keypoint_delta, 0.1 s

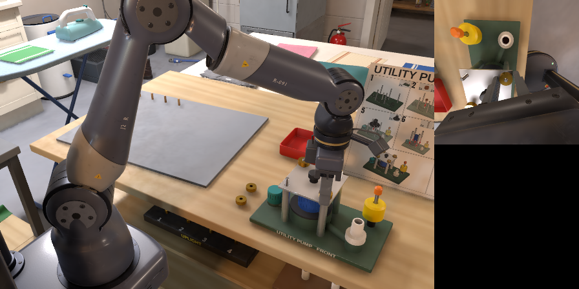R 199 519 636, 1 100 0, -28 0 -96, 32. Base. Camera 651, -2 53 85, 100 4 0

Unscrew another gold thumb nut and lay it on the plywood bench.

R501500501521501486478501511
